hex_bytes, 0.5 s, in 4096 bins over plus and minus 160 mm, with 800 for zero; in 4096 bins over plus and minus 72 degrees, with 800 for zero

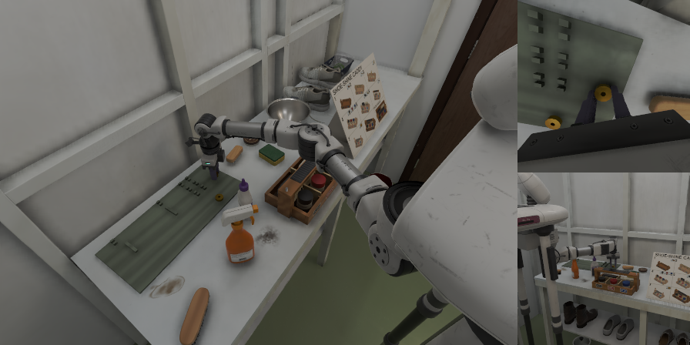R -187 771 779, -1 100 1, 12 0 99, 27. Base. Camera 795, -2 70 71, 100 3 0

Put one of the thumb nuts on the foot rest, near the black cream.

79B7D45E77F87F7720FFF800800800
